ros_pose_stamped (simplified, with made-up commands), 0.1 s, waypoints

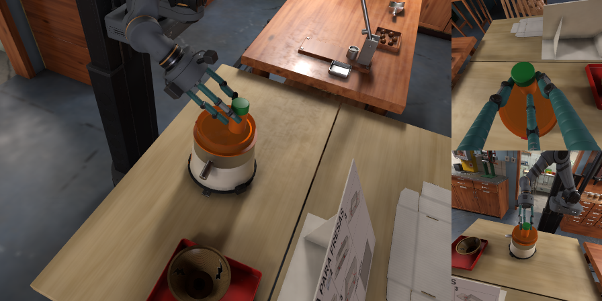R 508 -288 243, 72 19 -66, 55 -74 39, 53. Camera 738 -919 835, -24 63 -74, 90 42 7
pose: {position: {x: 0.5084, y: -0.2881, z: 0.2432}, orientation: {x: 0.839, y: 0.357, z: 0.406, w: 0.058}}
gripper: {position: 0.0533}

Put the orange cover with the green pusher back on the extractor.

pose: {position: {x: 0.5086, y: -0.2881, z: 0.2401}, orientation: {x: 0.837, y: 0.359, z: 0.409, w: 0.053}}
gripper: {position: 0.0445}
